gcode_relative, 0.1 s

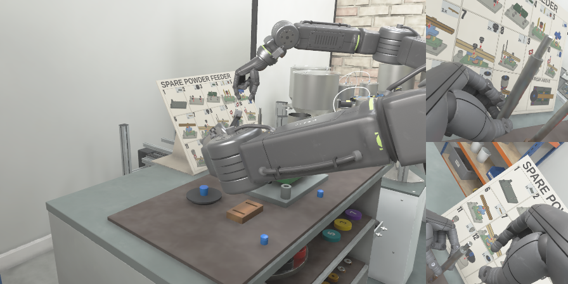R 648 -145 224, 4 2 -100, 89 45 4, 11, tips 13 23 104, 13 56 105, 6 36 62, -8 34 55, -18 33 50. L 653 -121 96, -8 -92 -37, -100 10 -1, 6, tips 13 -29 104, 19 -48 105, 5 -48 105, -9 -35 47, -18 -35 43. Base. Camera 29 688 397, 64 -71 -29, -75 -67 0

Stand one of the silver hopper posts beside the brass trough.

T1 G91 G1 X-0.9 Y-8.7 Z0.5 A0.0 B0.0 C4.2 S11.0
T2 G91 G1 X-0.3 Y-0.3 Z0.1 A0.3 B-0.1 C0.0 S0.0
